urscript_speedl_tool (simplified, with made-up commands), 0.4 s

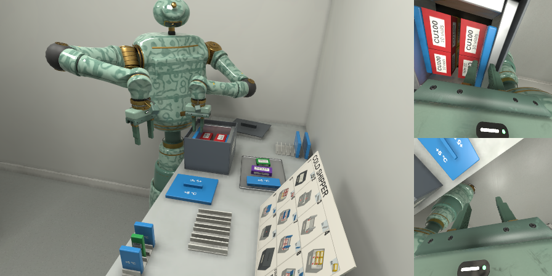R -224 406 830, 0 100 0, -54 0 -84, 56. L -34 481 1088, -1 100 0, -97 -1 23, 25. Base. Camera 1498, 1 44 90, 100 -2 0

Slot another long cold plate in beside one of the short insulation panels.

right: speedl(in_tool([0.000, 0.000, 0.000, 0.00, 0.00, 0.00]), a=5)
right: rq_move(125)
left: speedl(in_tool([0.000, -0.002, -0.007, 0.00, 0.00, 0.00]), a=5)
left: rq_move(184)
set_base([0.000, 0.000, 0.000])
